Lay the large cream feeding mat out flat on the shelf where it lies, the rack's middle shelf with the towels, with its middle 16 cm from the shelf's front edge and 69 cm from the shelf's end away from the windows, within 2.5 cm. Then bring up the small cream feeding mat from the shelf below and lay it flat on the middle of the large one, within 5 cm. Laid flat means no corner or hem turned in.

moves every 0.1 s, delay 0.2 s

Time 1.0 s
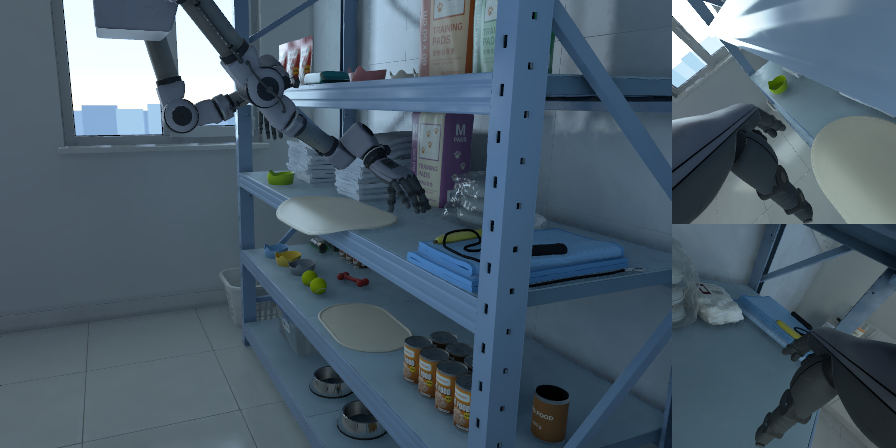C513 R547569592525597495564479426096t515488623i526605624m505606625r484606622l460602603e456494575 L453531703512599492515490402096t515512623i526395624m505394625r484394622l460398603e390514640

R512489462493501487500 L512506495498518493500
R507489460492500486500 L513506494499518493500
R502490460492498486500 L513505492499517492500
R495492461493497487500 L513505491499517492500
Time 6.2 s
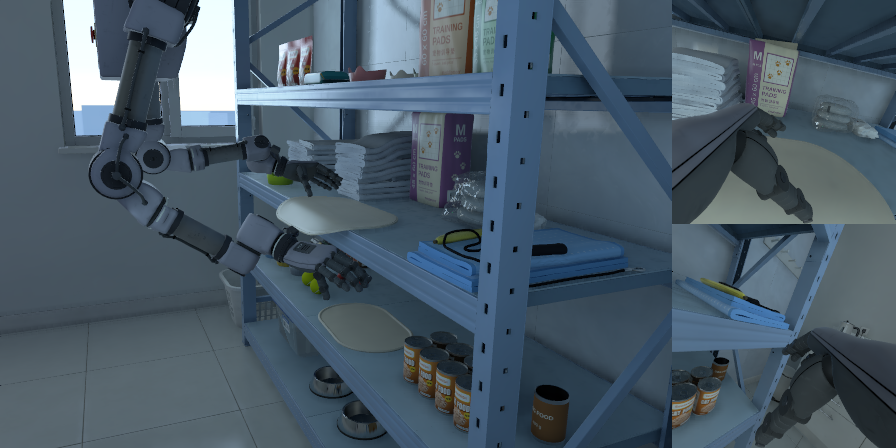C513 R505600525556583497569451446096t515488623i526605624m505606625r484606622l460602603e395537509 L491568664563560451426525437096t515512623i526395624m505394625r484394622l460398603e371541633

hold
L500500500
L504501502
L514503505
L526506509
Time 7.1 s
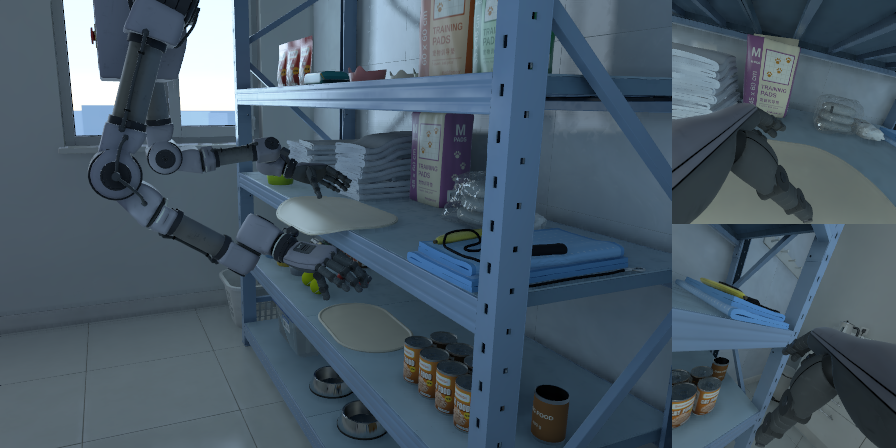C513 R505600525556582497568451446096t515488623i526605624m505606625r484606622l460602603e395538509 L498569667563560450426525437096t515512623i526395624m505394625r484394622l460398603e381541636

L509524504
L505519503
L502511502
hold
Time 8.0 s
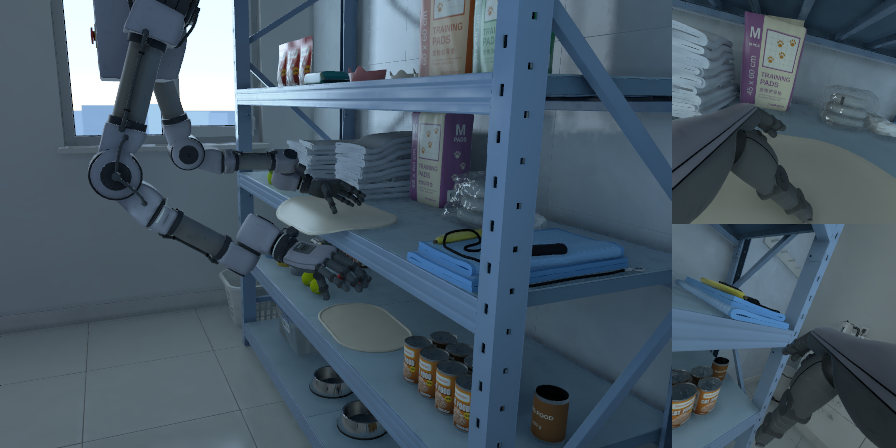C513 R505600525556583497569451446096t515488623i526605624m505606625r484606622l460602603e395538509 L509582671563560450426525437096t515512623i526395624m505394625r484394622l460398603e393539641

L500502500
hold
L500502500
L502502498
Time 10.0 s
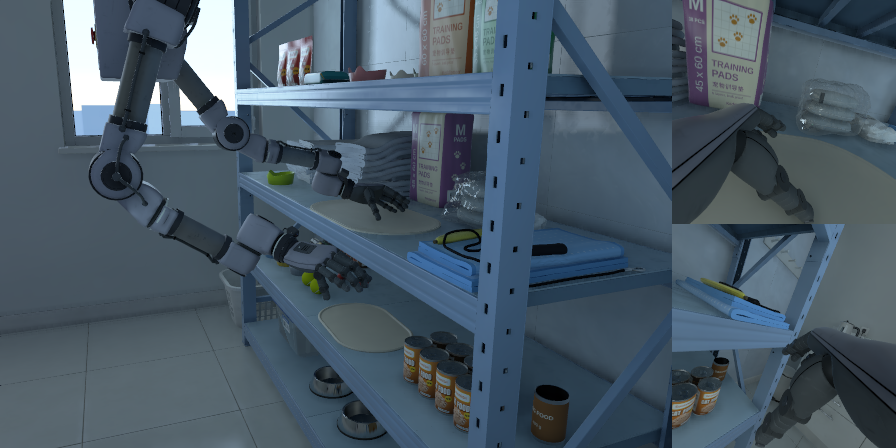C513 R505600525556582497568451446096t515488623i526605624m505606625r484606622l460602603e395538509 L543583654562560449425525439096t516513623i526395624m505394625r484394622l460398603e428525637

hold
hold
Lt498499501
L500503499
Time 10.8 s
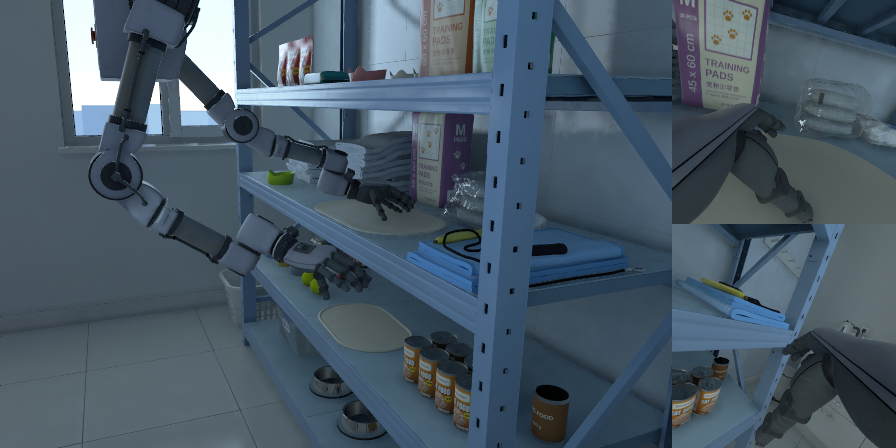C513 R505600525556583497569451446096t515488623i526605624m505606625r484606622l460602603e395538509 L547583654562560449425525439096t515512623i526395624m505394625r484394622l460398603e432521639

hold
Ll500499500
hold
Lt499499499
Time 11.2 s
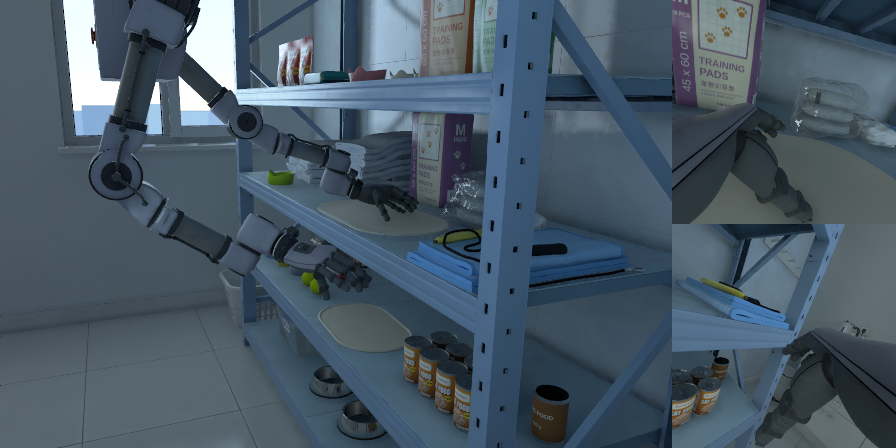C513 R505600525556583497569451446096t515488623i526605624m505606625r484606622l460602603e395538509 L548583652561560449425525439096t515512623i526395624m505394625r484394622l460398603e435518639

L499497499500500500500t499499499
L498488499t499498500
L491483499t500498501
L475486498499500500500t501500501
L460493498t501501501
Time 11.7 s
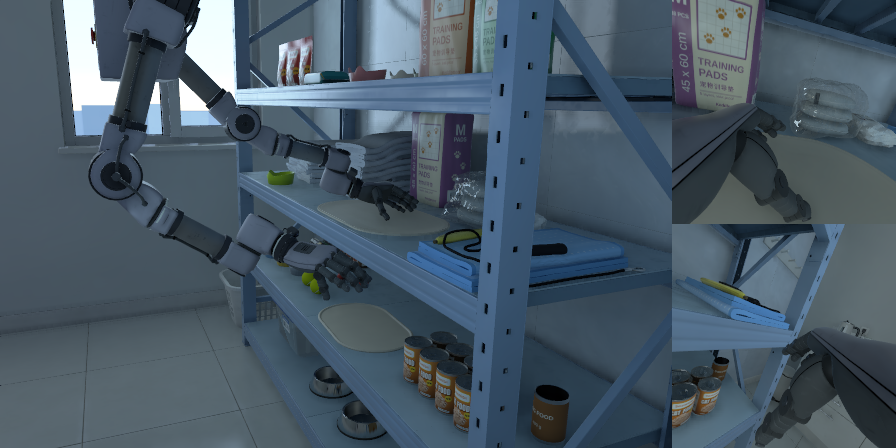C513 R505600525556583497569451446096t515488623i526605624m505606625r484606622l460602603e395538509 L548581651561560449424525439096t514511622i526395624m505394625r484394622l460397603e433521637

L450499496498500501500t501502500
L448502496
L448503496499501501500
L447503496499501501500
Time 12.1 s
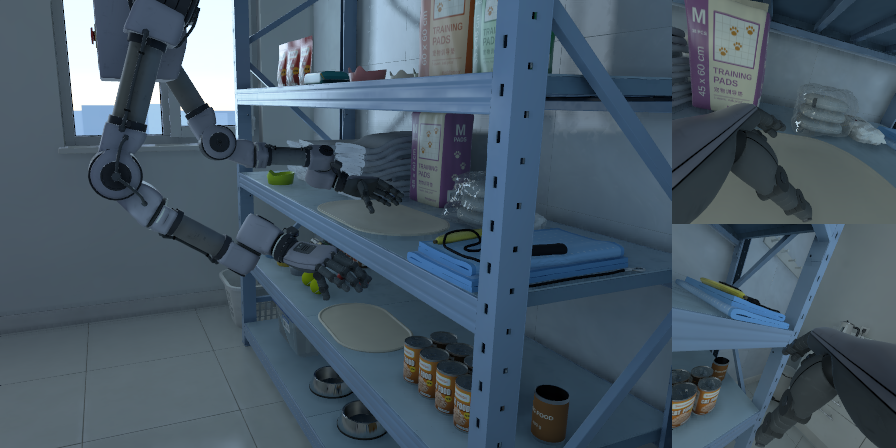C513 R505600525556583497569451446096t515488623i526605624m505606625r484606622l460602603e395538509 L534577650560560448424523439096t515511623i526395624m505394625r484394622l460398603e415533627

L449503496498501501500
L449503496
L448503496498501500500
L448504495498501501500
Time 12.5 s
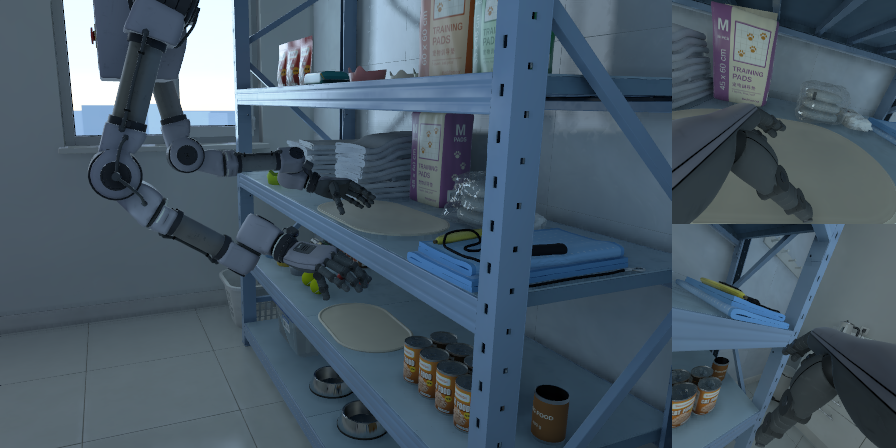C513 R505600525556583497569451446096t515488623i526605624m505606625r484606622l460602603e395538509 L515578649559561447424521439096t515512623i526395624m505394625r484394622l460398603e395541622

L449503495
L451503496499501501500
L449503496498501501500
L453503497
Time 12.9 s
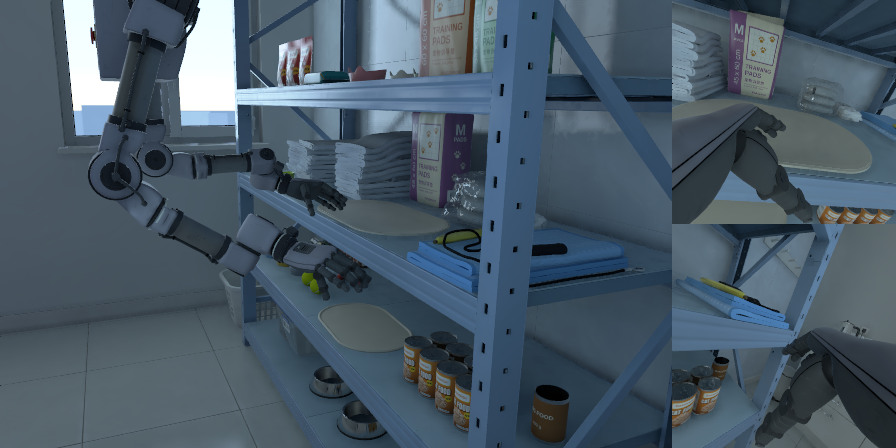C513 R505600525556583497569451446096t515488623i526605624m505606625r484606622l460602603e395538509 L491579647558560445423519439096t515512623i526395624m505394625r484394622l460398603e374542619

L463502497499501500500
L476501497499501500500
L490500499
L498500500
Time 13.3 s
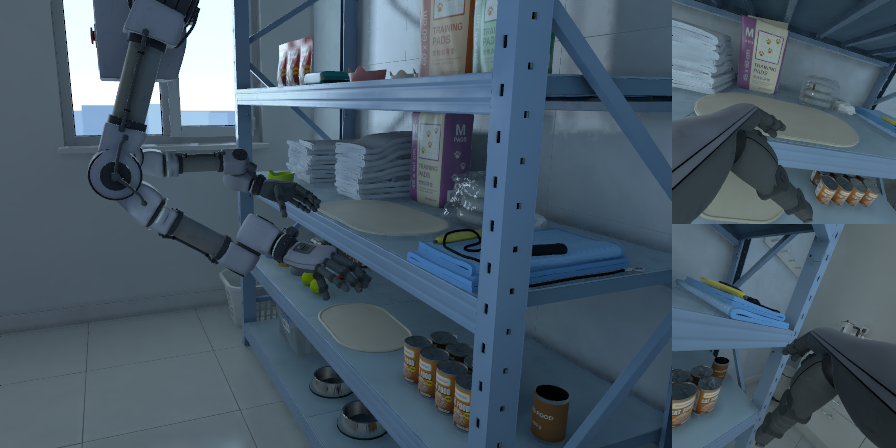C513 R505600525556583497569451446096t515488623i526605624m505606625r484606622l460602603e395538509 L473581645557560444422517440096t515512623i526395624m505394625r484394622l460398603e356539620

hold
hold
R500501500 L500501500
R500503500e500503500 L500503500e501503500
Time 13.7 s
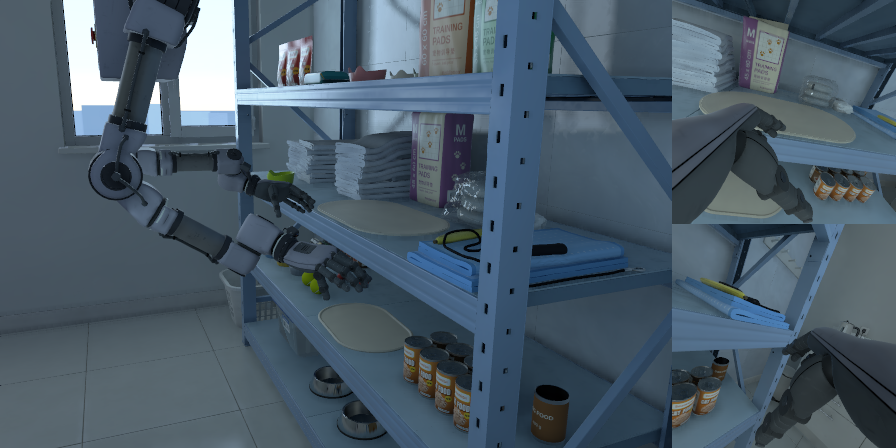C513 R505600525556583497569451446096t515488623i526605624m505606625r484606622l460602603e395538509 L470581645557560443422517440096t515512623i526395624m505394625r484394622l460398603e353539621

R500507500e500507500 L500507500e501507500
R500511500e500512500 L500511500e501512500
R500515500e500515500 L500514500e501515500
R500518500e500519500 L500518500e500519500
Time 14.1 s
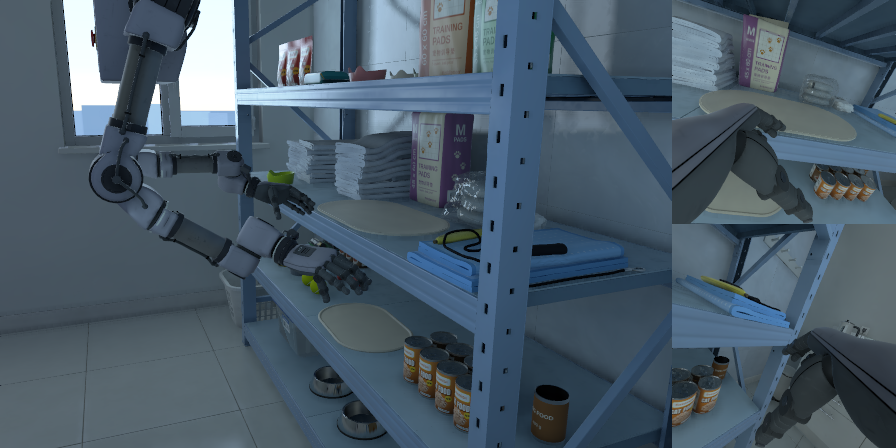C513 R505601525556583497569451446096t515488623i526605624m505606625r484606622l460602603e395539509 L470582645556560443422517440096t515512623i526395624m505394625r484394622l460398603e353540621

R500522500e500522500 L500522500e501522500
R500525500e501523500 L500525500e501523500
R500528500e503523500 L500528500e502522501
R500525500e501522500 L500526500e501522501
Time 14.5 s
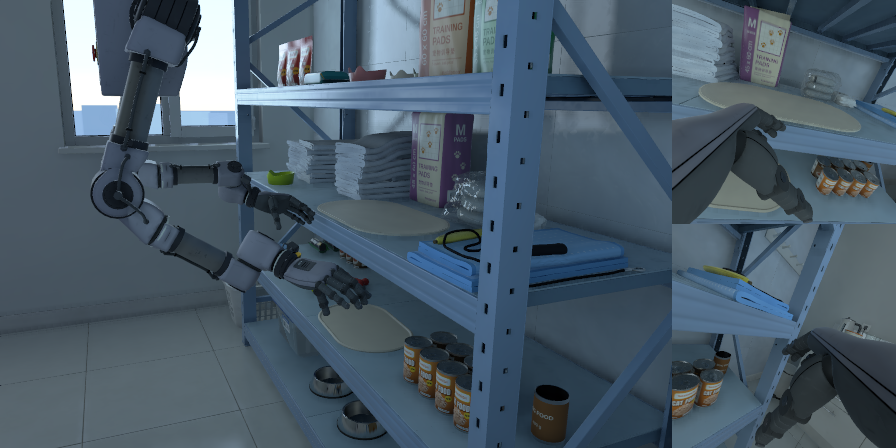C513 R505610525556583497569451446096t515488623i526605624m505606625r484606622l460602603e395546509 L470591645556560443422517440096t515512623i526395624m505394625r484394622l460398603e353547621

R500523500e500522500 L500523500e501522500
R499521500e499521500 L500521500e500522500
R500522500e500522500 L500523500e500522500
R500520500e499521500 L500520500e500522500
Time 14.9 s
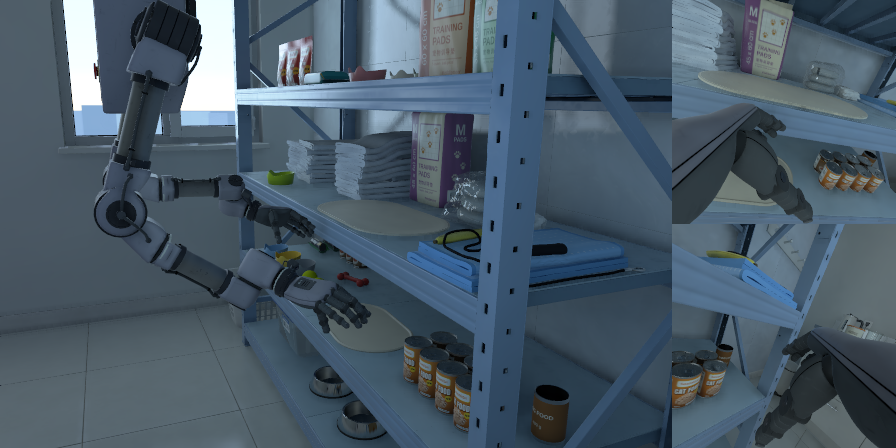C513 R505619525556582497568451446096t515488623i526605624m505606625r484606622l460602603e396555509 L470600645556560443422517440096t515512623i526395624m505394625r484394622l460398603e353556621

R500521500e500521500 L500520500e500522500
R500521500e500521500 L500520500e500522500
R500522500e500522500 L500523500e501522500
R500521500e500522500 L500522500e500522500
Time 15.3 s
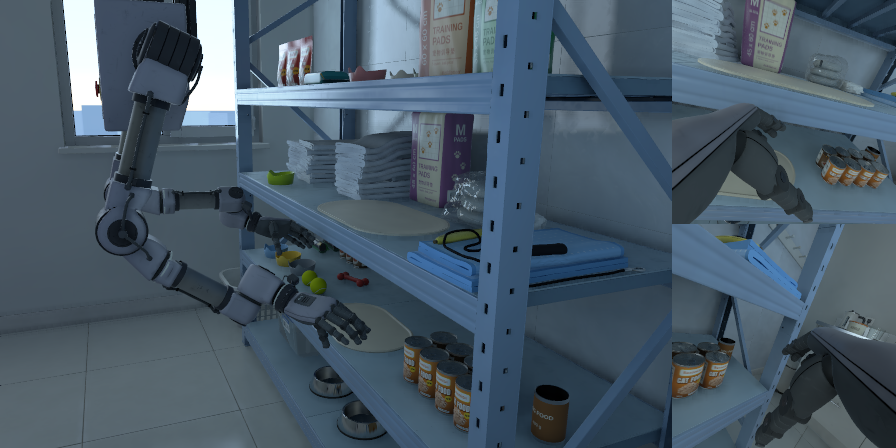C513 R505628525556583497569451446096t515488623i526605624m505606625r484606622l460602603e395564509 L470609645556560443422517440096t515512623i526395624m505394625r484394622l460398603e353565621

R500523500e500522500 L500523500e500522500
R500522500e500522500 L500521500e500522500
R500522500e500522500 L500522500e500522500
R500520500e499521500 L500520500e500522500
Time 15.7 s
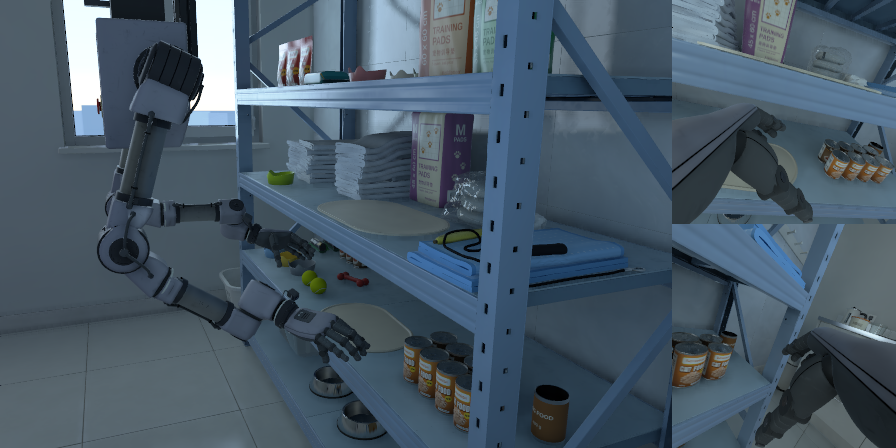C513 R505638525556583497569451446096t515488623i526605624m505606625r484606622l460602603e395573509 L470619645556560443422517440096t515512623i526395624m505394625r484394622l460398603e353574621

R500522500e500522500 L500522500e500522500
R500522500e500522500 L500522500e500522500
R500523500e500522500 L500523500e501522500
R500521500e500521500 L500521500e500522500
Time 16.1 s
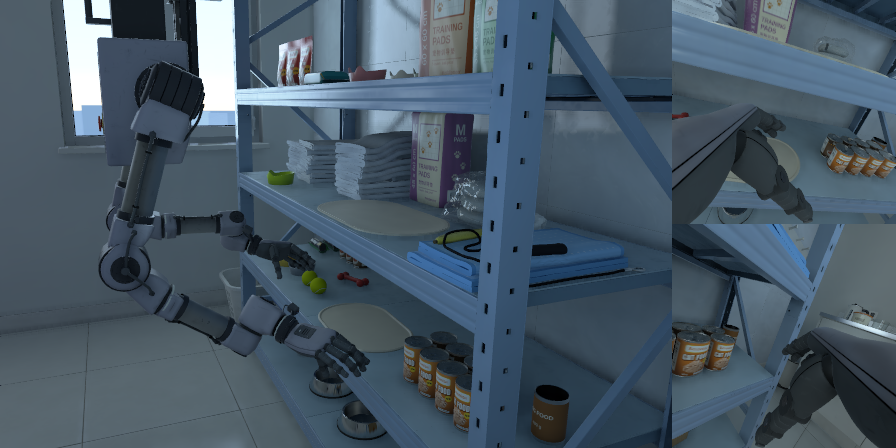C513 R505646525556583497569451446096t515488623i526605624m505606625r484606622l460602603e395582509 L470627645556560443422517440096t515512623i526395624m505394625r484394622l460398603e353583621

R500523500e500522500 L500523500e500522500
R500521500e500522500 L500521500e500522500
R500522500e500522500 L500522500e500522500
R500521500e500521500 L500521500e500521500
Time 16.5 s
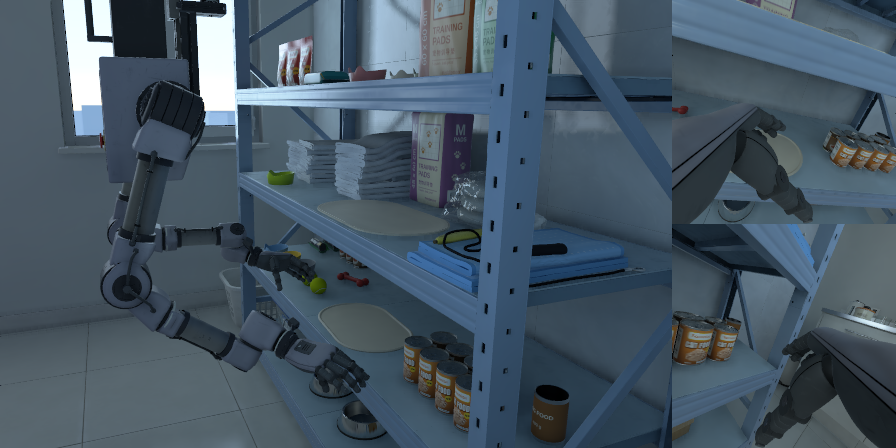C513 R505657525556583497569451446096t515488623i526605624m505606625r484606622l460602603e396591509 L470637645556560443422517440096t515512623i526395624m505394625r484394622l460398603e353592621

R500522500e500521500 L500522500e500522500
R500521500e500521500 L500521500e500522500
R500521500e500521500 L500521500e500521500
R500520500e499521500 L500520500e500521500
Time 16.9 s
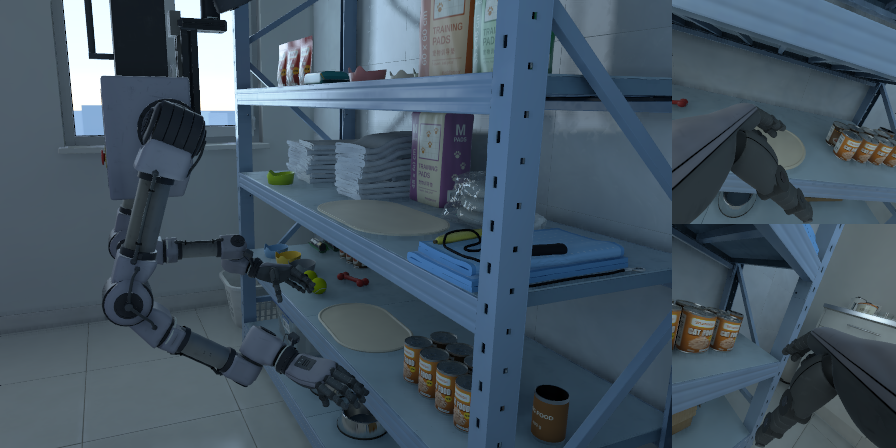C513 R505665525556583497569451446096t515488623i526605624m505606625r484606622l460602603e396601509 L470646645556560443422517440096t515512623i526395624m505394625r484394622l460398603e353602621

R500521500e500521500 L500521500e500521500
R500521500e500521500 L500521500e500521500
R500522500e500522500 L500522500e500522500
R500520500e499522500 L500520500e500522500
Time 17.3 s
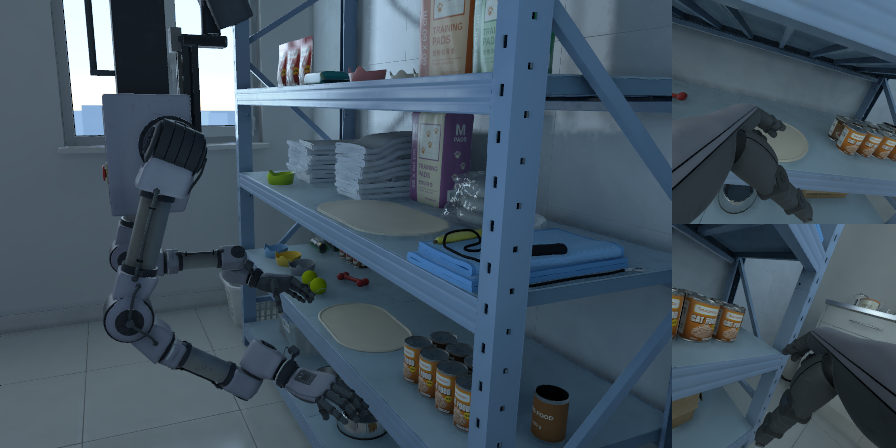C513 R505673525556583497569451446096t515488623i526605624m505606625r484606622l460602603e395609509 L470654645556560443422517440096t515512623i526395624m505394625r484394622l460398603e353610621

R500519500e498521500 L500519500e499522499
R500516500e497521500 L500516500e499522499
R500512500e498515500 L500512500e499516499
R500507500e499508500 L500507500e500508500
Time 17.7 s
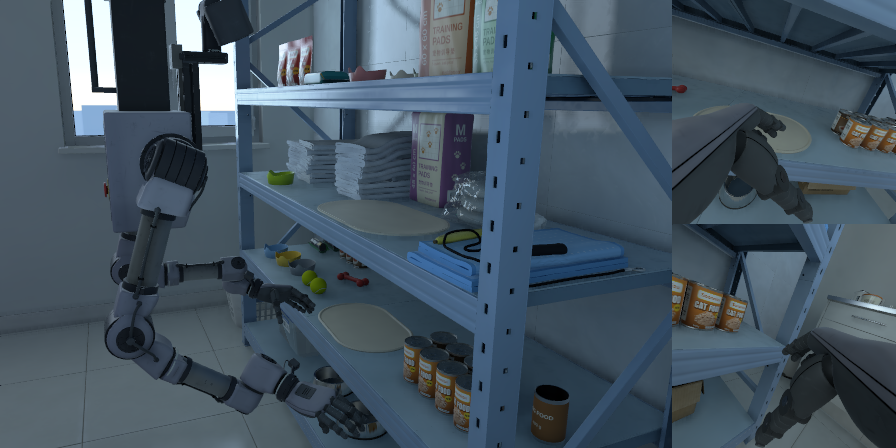C513 R505682525556583497569451446096t515488623i526605624m505606625r484606622l460602603e395618509 L470663645556560443422517440096t515512623i526395624m505394625r484394622l460398603e353619621

hold
hold
hold
hold
L511502504
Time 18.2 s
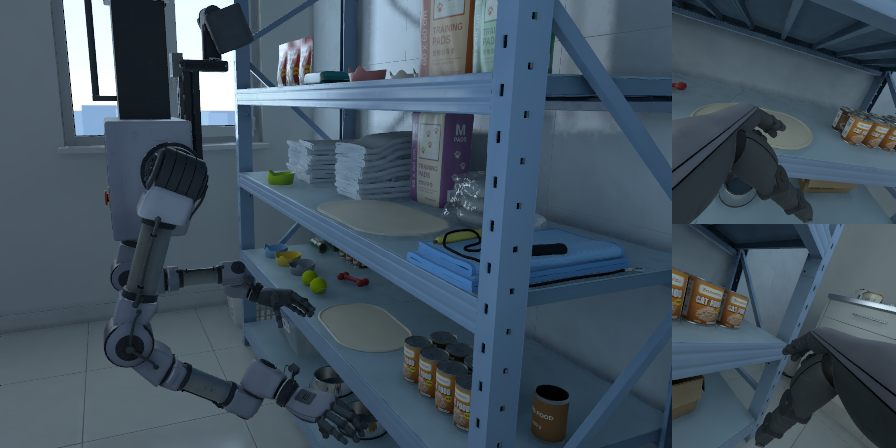C513 R505685525556583497569451446096t515488623i526605624m505606625r484606622l460602603e395622509 L470665645556560443422517440096t515512623i526395624m505394625r484394622l460398603e353624621

L523504509
L538504515
L544505518
L547506520
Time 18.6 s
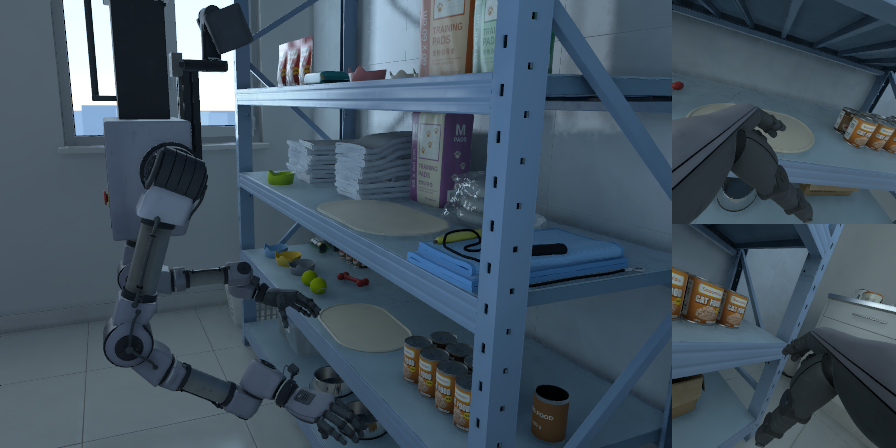C513 R504685525556583497569451446096t515488623i526605624m505606625r484606622l460602603e395622509 L476667647556560443422517440096t515512623i526395624m505394625r484394622l460398603e358625622

L547507520501500501500
L547507519
L544508518
L537514515
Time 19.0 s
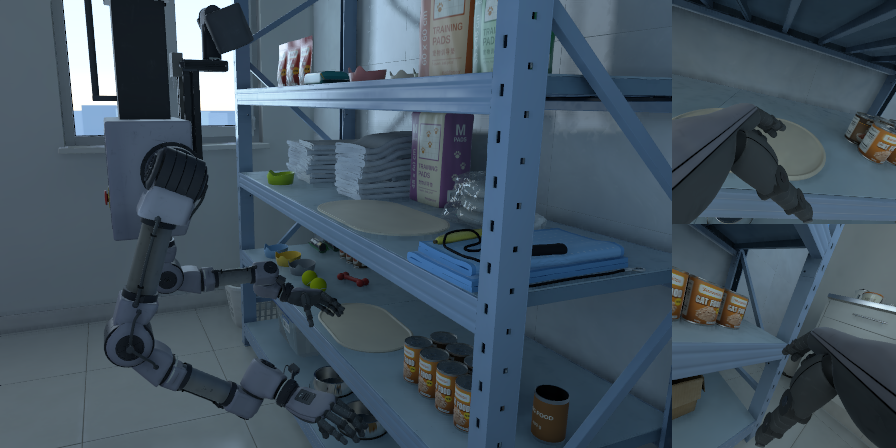C513 R505685525556583497568451446096t515488623i526605624m505606625r484606622l460602603e395622509 L495669655556560443421516440096t515512623i526395624m505394625r484394622l460398603e377627629

L525520511
L515524507
L507522503
L502513501
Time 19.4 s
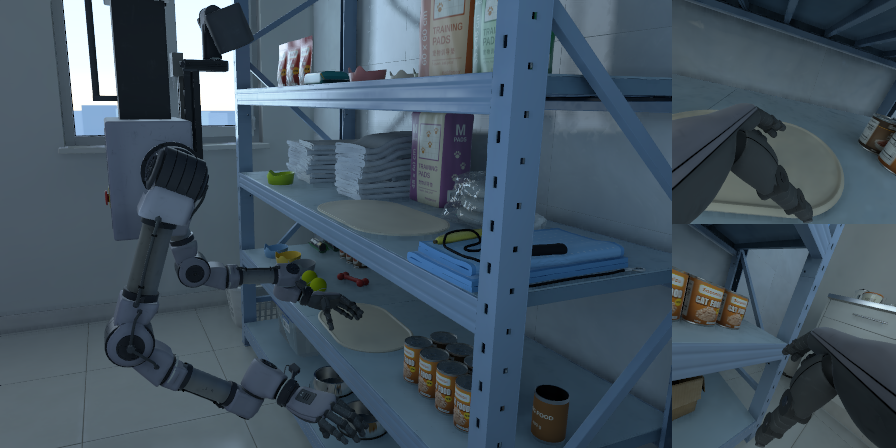C513 R505685525556582497568451446096t515488623i526605624m505606625r484606622l460602603e395622509 L508674660556560443421517440096t515512623i526395624m505394625r484394622l460398603e394625636

L500505500
hold
L500500500
hold
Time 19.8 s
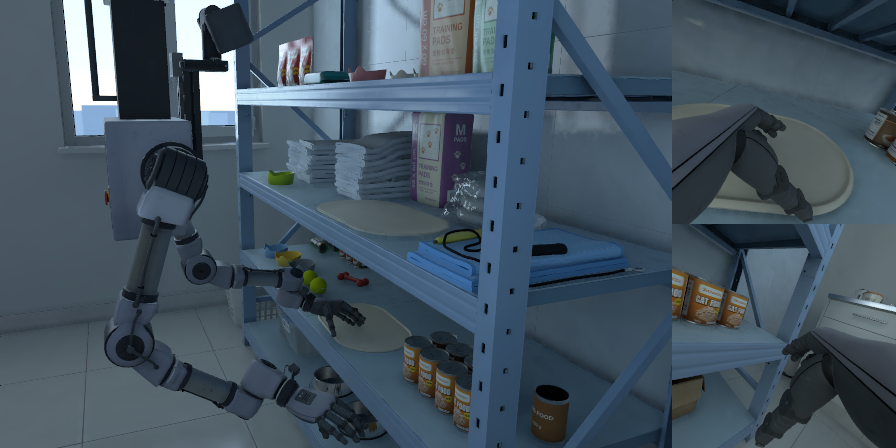C513 R505685525556583497569451446096t515488623i526605624m505606625r484606622l460602603e395622509 L510680661556560443422517440096t515512623i526395624m505394625r484394622l460398603e399623639

L500501500
L500502500
hold
L500501500
L500501500
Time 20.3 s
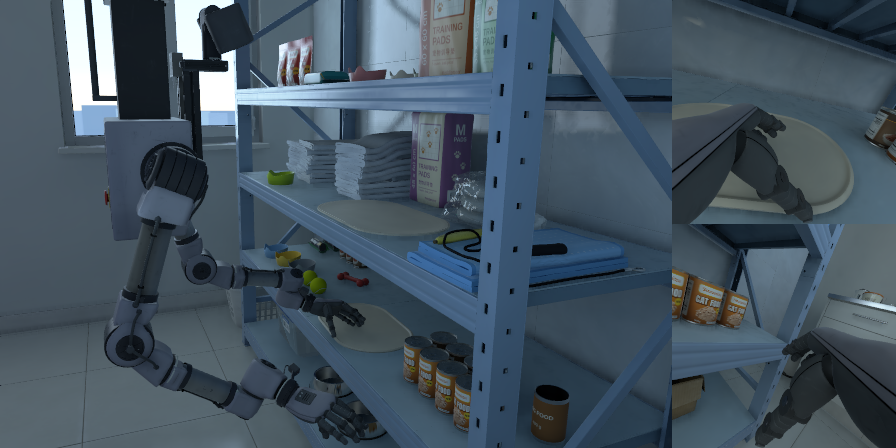C513 R505685525556583497569451446096t515488623i526605624m505606625r484606622l460602603e395622509 L510680661556561443422517440096t515512623i526395624m505394625r484394622l460398603e399623639

L498502500
L490501496
L481501492
L471502488
L467502486l500501501
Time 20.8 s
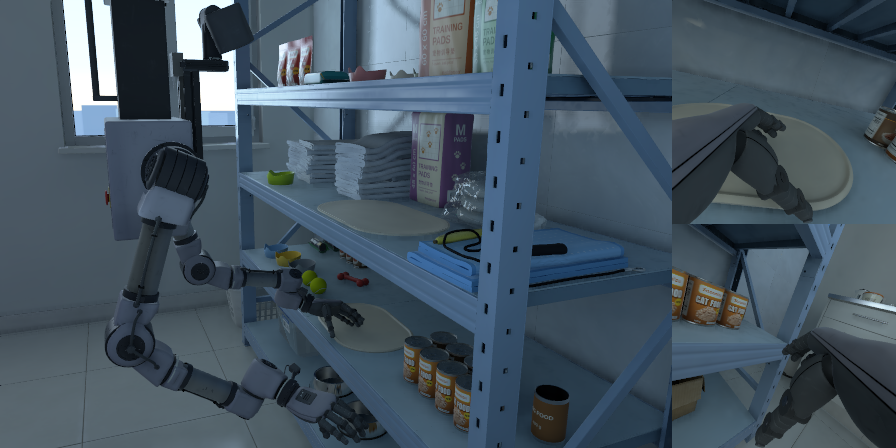C513 R505685525556582497568451446096t515488623i526605624m505606625r484606622l460602603e395622509 L509680661556561444422517440096t515512623i526395624m505394625r484394622l460397603e397623638

L466502486
L467502486l501503502
L470502488
L476503490
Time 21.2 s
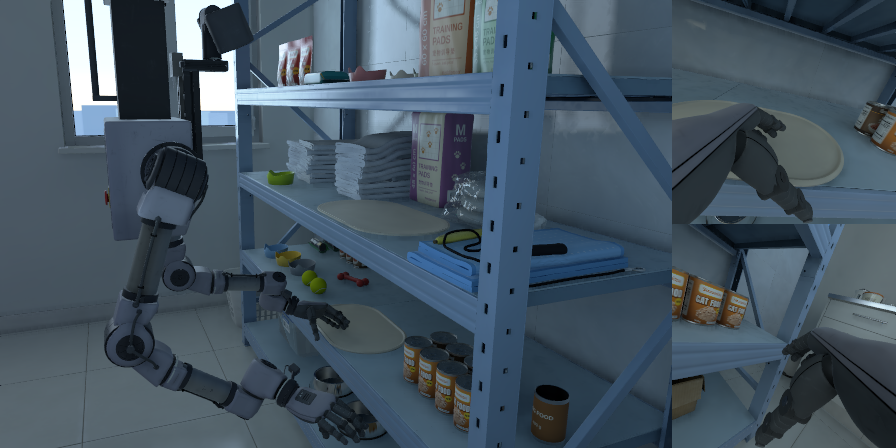C513 R505685525556583497569451446096t515488623i526605624m505606625r484606622l460602603e395622509 L496681655556561444422517440096t515512623i526395624m505394625r484394622l460397603e384626633

L486503494
Ll501502501
L499502499
hold
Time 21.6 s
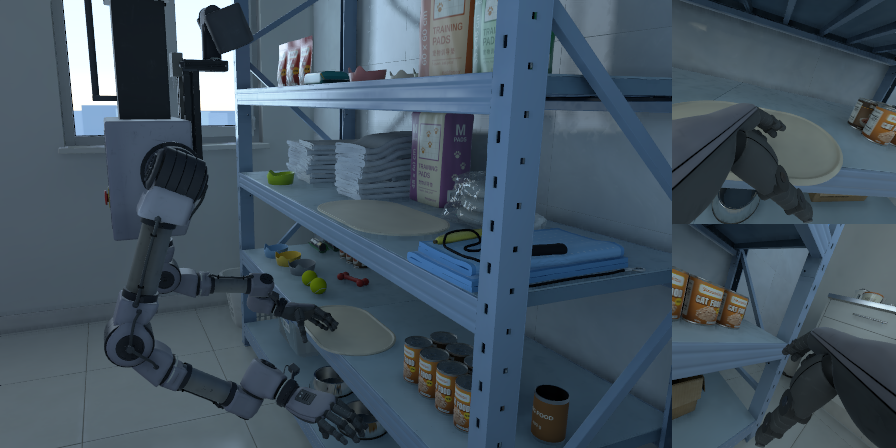C513 R505685525556583497569451446096t515488623i526605624m505606625r484606622l460602603e395622509 L488681652556561444422518440096t515512623i526395624m505394625r484394622l460397603e375627629

L499500499500500500500t500499500i500501500m500502500r500502500l501503502
L496497500503501498500t500496501i500505501m500505500r500505500l501505503
L494495501506502496500t500492501i499508501m500508500r501508500l501507504
L492497505510502494500t500490501i499510501m500510500r501510500l502507503
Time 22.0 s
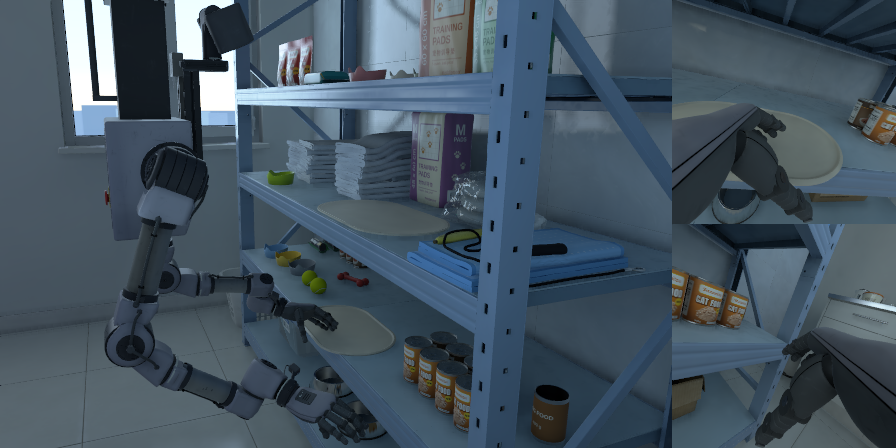C513 R505685525556583497569451446096t515488623i526605624m505606625r484606622l460602603e395622509 L488681652556561444422519441096t515511623i526396625m505395625r484395622l460399603e375627629

L491502509514503492500t500489500i499510500m500511500r501511500l502508503
L491505510516504491500t500489500i499510500m500511500r501511500l502508503
L491506511516504491500t500489500i499510500m500511500r501511500l502507502
L491506510515504491500t500489500i499511500m500511500r501511500l502508501
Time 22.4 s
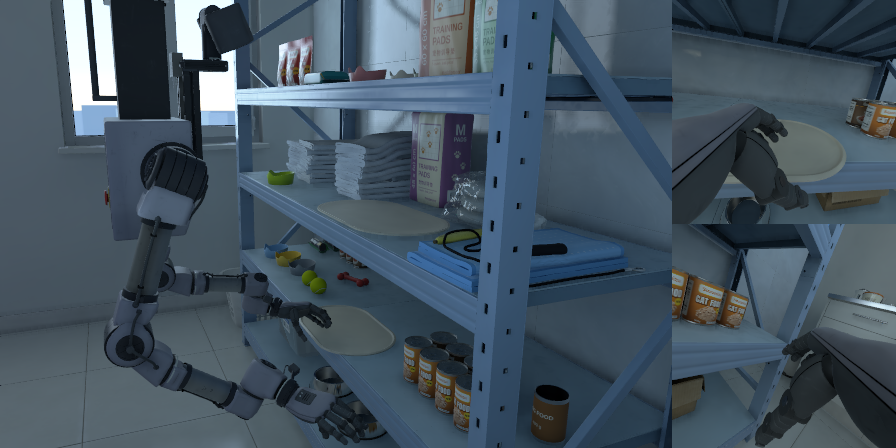C513 R505685525556583497569451446096t515488623i526605624m505606625r484606622l460602603e395622509 L484680655560564453422535448077t515499624i525408626m505407625r485407622l463408608e370626631

L491506510516504491500t500489500i499511500m500511500r501511500l502509500
L491506511516504491500t500494500i499506500m500507500r501506500
L491506511516504490500t500492499i500503499m500502499r500505500l501506500
L490506511516504490500t500501500i500502500m500501500r500501500l500502500
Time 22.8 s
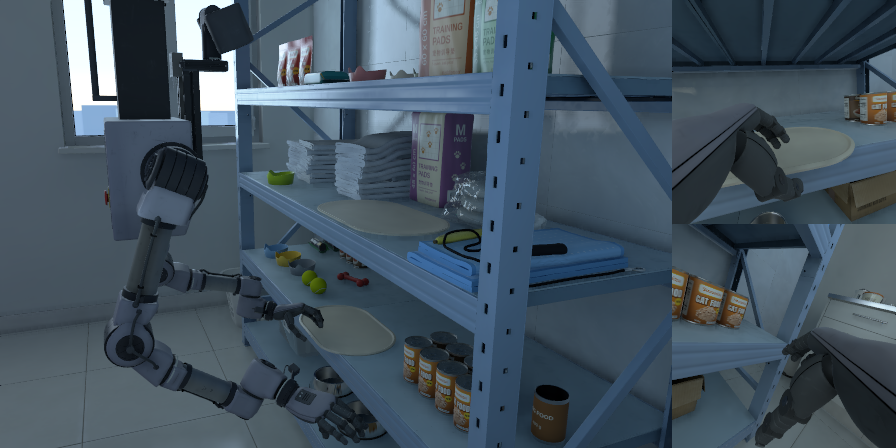C513 R505685525556583497569451446096t515488623i526605624m505606625r484606622l460602603e395622509 L481683659565566462425552461053t515488624i523420626m505419625r486419622l465418609e367625640

L490505511516503490500t500499500i500504500m500504500r500503500l501504500
L491506510516503491500t500499500i500501500m500500501
L493506510516504491500t501484498i499507499m500503500
L500506507516504491500t500499500i500501500r500501500
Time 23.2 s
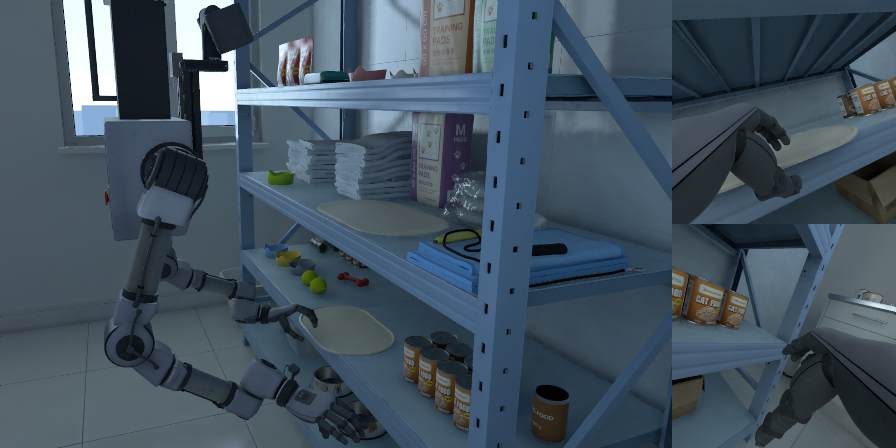C513 R505685525556583497569451446096t515488623i526605624m505606625r484606622l460602603e395622509 L477685664573563476432571481045t515484624i523425626m505424625r487424622l466424609e368623647

L507505504515503491500t499500500i500501500m500501500
L514505500512503493500t499506501i500498500m500501500
L516504497509502495500i500499500
L511502497505501497500
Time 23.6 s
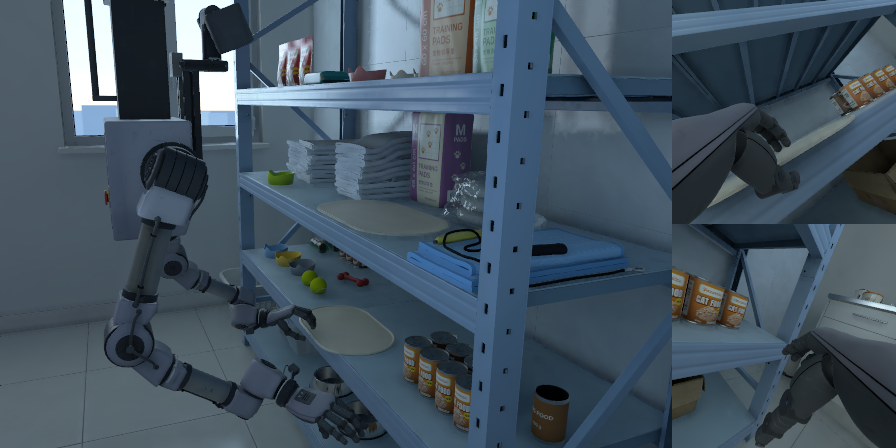C513 R505685525556583497569451446096t515488623i526605624m505606625r484606622l460602603e395622509 L478687667580558485441581500038t515479624i523427625m505425625r487425622l466425609e375622651

hold
hold
hold
hold
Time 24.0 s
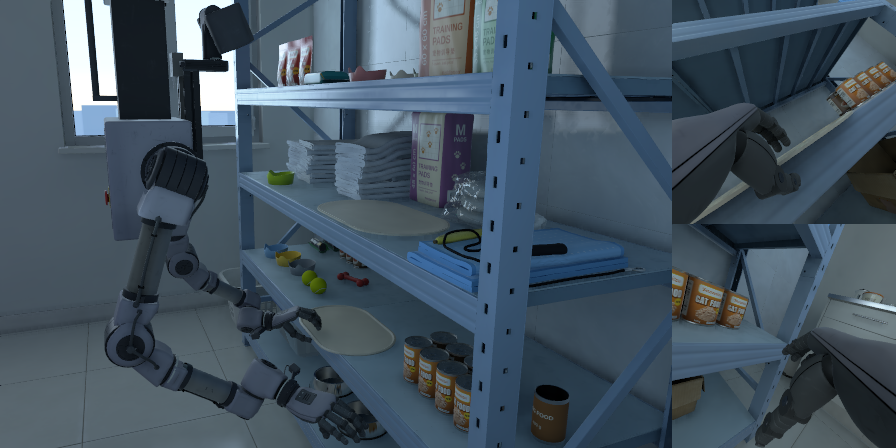C513 R505685525556583497569451446096t515488623i526605624m505606625r484606622l460602603e395622509 L482688667582556488445583506040t515481624i523426625m505426625r487425622l466425609e382622652

L501500500
hold
L501501501
hold
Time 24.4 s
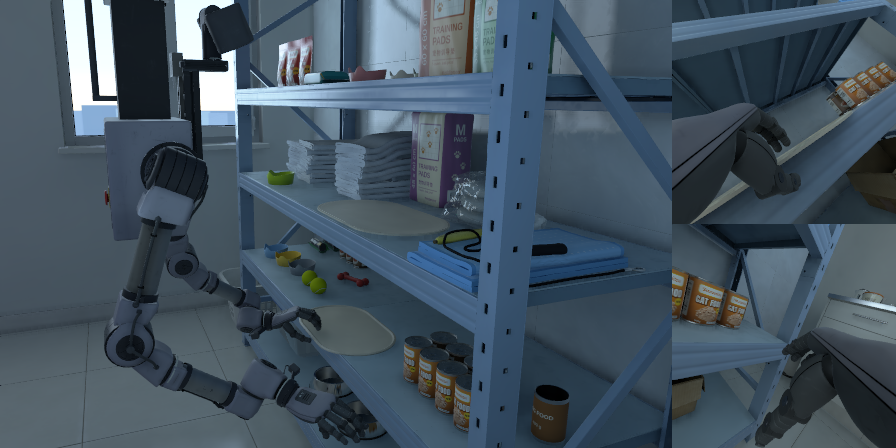C513 R505685525556583497569451446096t515488623i526605624m505606625r484606622l460602603e395622509 L482688667582556488444583506040t515481624i523426625m505426625r487425622l466425609e382622652

hold
hold
hold
L500498500501501500500t500496500i500503500m500504500r500504500l501504500
L500497501502501500500t500495500i500504500m500505500r500505500l501505500
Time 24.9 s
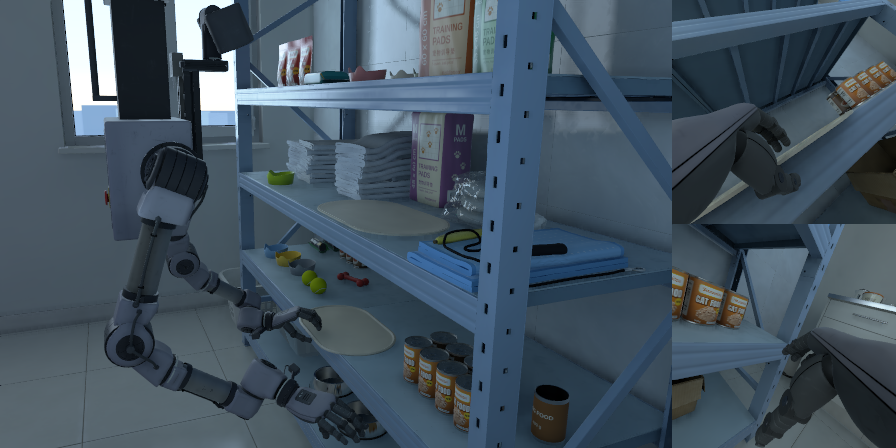C513 R505685525556583497569451446096t515488623i526605624m505606625r484606622l460602603e395622509 L482688667582556488444583506040t515481624i523426625m505426625r487425622l466425609e383622652

L500497501502500500500t500495500i500504500m500505500r500505500l501505500
Lt500496500i500504500m500505500r500505500l501505500
Lt500496500i500504500m500505500r500505500l501505500
Lt500496500i500504500m500505500r500505500l501505500
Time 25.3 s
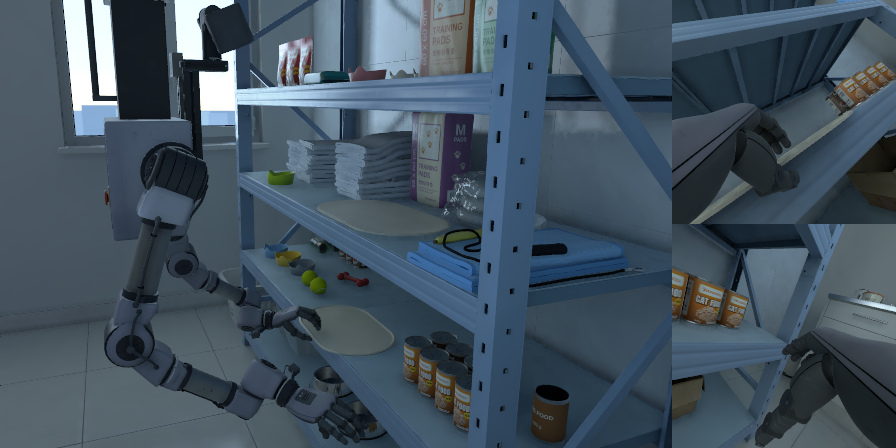C513 R505685525556583497569451446096t515488623i526605624m505606625r484606622l460602603e395622509 L482687667582556488444583508032t515477624i523430625m505430625r487430622l467429609e382622652

R500500500 Lt500496500i500504500m500505500r500505500l501505500
Lt500496500i500504500m500505500r500505500l501504500
Lt500496500i500504500m500505500r500505500l501504500
Lt500496500i500505500m500505500r500505500l501504500
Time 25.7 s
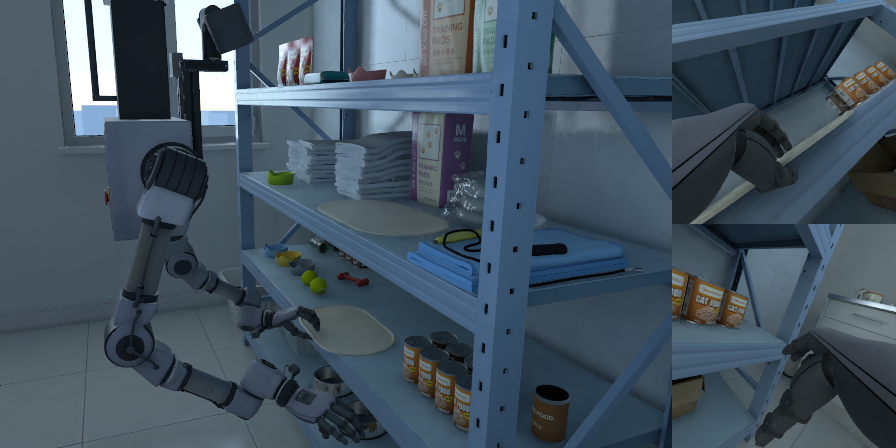C513 R505685525556583497569451446096t515488623i526605624m505606625r484606622l460602603e395622509 L482687667582556489444583508022t515472624i522434625m505436625r488436622l468435609e381622652

Lt500495500i500505500m500505500r500505500l501504500
Lt500495500i500505500m500505500r500505500l501504500
Lt500495500i500505500m500506500r500506500l501505500
Lt500495500i500505500m500506500r500506500l501505500
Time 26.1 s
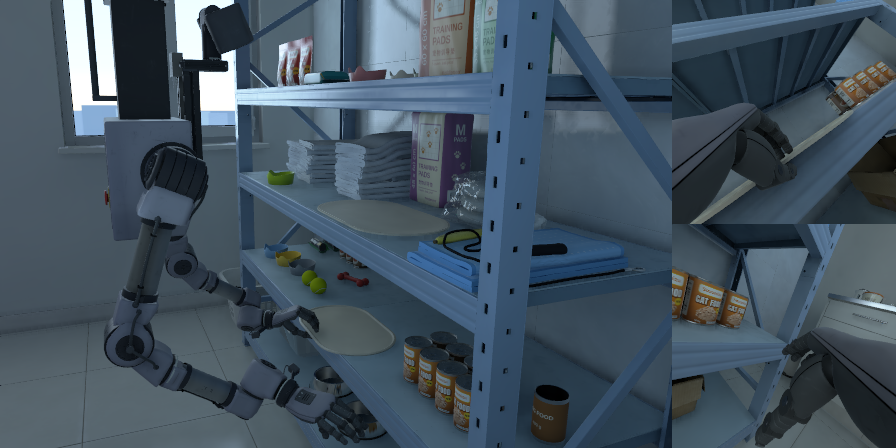C513 R505685525556583497569451446096t515488623i526605624m505606625r484606622l460602603e395622509 L482687667582556489444583508012t515467624i522440625m505442626r488442622l469441609e381622652

L500501500t500494500i500505500m500505499r501506500l501505500
Lt500494500i499505500m500502499r501506499l501505500
Lt500493499i499506499l501505500
Lt500497499i499507499r500503499l501504500
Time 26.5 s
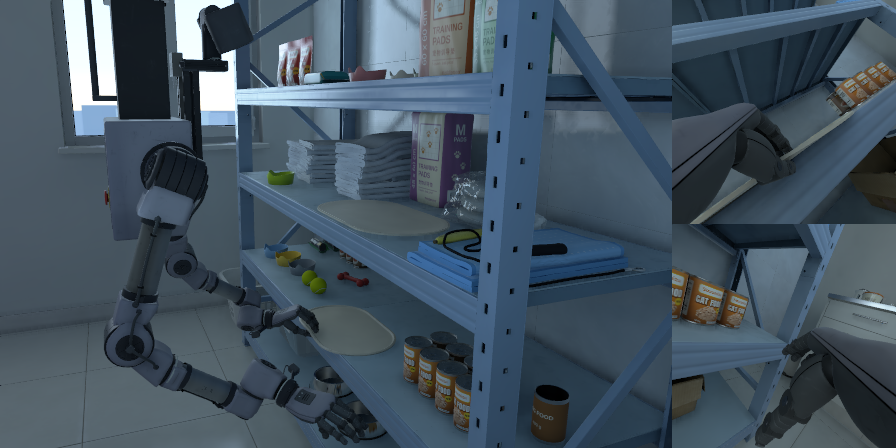C513 R505685525556583497569451446096t515488623i526605624m505606625r484606622l460602603e395622509 L482687667582556489445583508005t515464625i521444626m505445627r489447622l470446609e381622652

Lt501489497m500506498r500504498
Lt503476491i499513495m500509496r500506497
L499501500t505463483i499519491m500513494r501507497
L497490499t506460480i498521490m500514493
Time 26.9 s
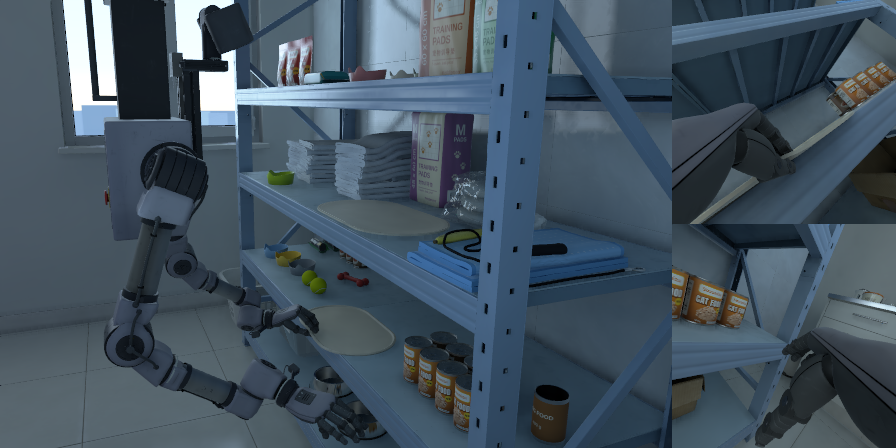C513 R505685525556583497569451446096t515488623i526605624m505606625r484606622l460602603e395622509 L482687667582556489445583508003t514464626i521447626m505444627r489448623l472451609e381622652

L492476496t506462480
L487465485r500505497
L483460473r500504498
L482461462
